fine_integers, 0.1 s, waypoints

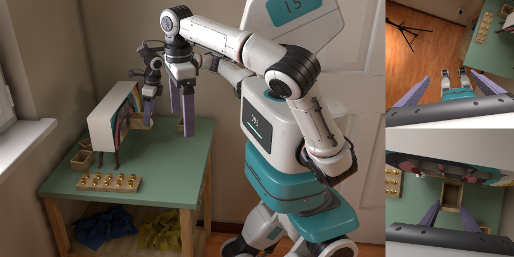R 392 -503 898, 15 -7 -99, -42 -91 0, 57. L 372 28 1162, 0 0 -100, 0 -100 0, 128. Base. Camera 568 879 1630, -22 -84 -49, -96 27 -4
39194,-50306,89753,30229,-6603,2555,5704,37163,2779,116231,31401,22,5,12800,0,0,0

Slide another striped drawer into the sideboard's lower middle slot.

39720,-50553,89711,30225,-6612,2650,4732,37148,2780,116228,31401,22,0,12800,-75,3,-2
